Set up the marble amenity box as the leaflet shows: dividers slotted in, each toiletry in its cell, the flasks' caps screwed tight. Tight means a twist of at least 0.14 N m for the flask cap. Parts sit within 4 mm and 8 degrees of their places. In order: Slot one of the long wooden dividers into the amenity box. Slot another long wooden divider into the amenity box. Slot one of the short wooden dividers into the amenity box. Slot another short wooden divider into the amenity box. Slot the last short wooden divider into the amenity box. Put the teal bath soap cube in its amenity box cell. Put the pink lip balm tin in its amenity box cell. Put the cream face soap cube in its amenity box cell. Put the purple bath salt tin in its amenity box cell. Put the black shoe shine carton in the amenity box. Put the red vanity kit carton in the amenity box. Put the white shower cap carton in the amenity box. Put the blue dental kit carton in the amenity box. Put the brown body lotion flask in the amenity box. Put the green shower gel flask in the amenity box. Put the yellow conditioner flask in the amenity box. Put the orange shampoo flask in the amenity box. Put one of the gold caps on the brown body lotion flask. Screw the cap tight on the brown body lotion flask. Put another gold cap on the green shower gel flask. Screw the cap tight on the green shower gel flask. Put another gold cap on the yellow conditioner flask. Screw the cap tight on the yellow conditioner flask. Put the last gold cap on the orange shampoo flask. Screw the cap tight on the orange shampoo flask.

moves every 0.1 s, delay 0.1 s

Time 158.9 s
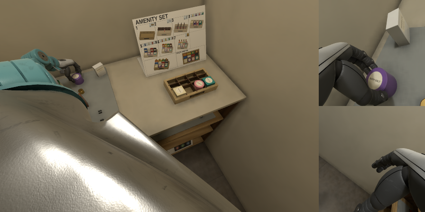C558 R579679204500600500593500537096t515488623i521606624m504606625e507586166 L383636388499600500489500401046t516486624i524425625m506424625e403579299 E540558

hold
hold
L500493500
L502485499
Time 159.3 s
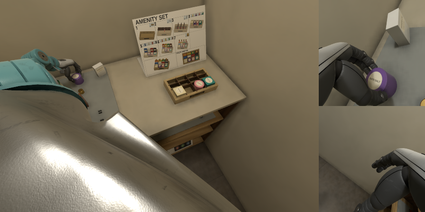C558 R579679204500600500593500537096t515488623i521606624m504606625e507586166 L383636388499600500489500401046t515486624i524425625m506424625e402579298 E540558

L508472499
L517464498
L532465496
L545474494
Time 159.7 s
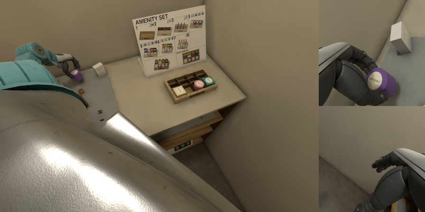C558 R579679204500600500593500537096t515488623i521606624m504606625e507586166 L388624388499600500489500401046t514486624i524425625m506424625e400578294 E540558

L553486493
L556494493
L557498494500500499500
L557500494e515516499
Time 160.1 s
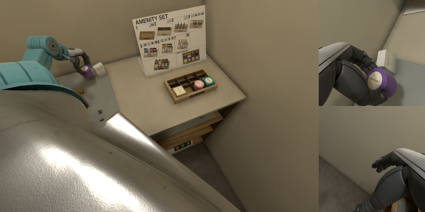C558 R579679204500600500593500537096t515488623i521606624m504606625e507586166 L410619385499600500489500401046t514486624i524425625m506424625e403582290 E540558

L557500493
L558500493
L557500493
L557500493501501499500
